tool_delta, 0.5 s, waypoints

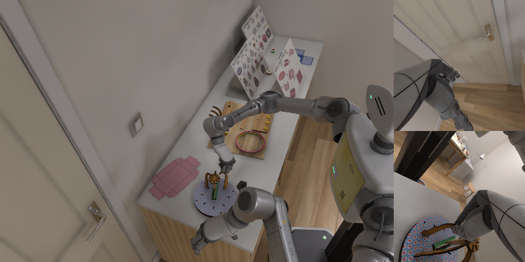R 48 1130 798, -18 96 -20, 59 -6 -81, 0, tips 17 43 134, 18 57 135, 7 49 67, -11 47 60. L -7 895 377, 0 100 0, 98 0 22, 104, tips 9 10 133, 25 -112 135, 6 -113 135, -11 -113 131. Base. Camera 1310, -5 73 69, 100 7 0

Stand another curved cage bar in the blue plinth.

R498500504499503500500t503525489i504474487m500500500r500499500 L501500500 B500500500
